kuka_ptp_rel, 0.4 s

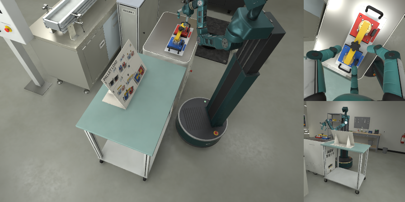R joints 79 48 106 29 -105 151, 241 -513 1079, 8 -26 -96, -83 52 -21, 74, tips 0 -46 152, 39 23 152, -39 23 152. Torso joints 636. Base. Camera 781 945 2128, -12 -54 -83, -99 15 5

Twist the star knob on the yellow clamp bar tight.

PTP_REL {A1 0.16, A2 0.21, A3 2.66, A4 0.42, A5 -0.76, A6 0.65}
GRIP(75.0)
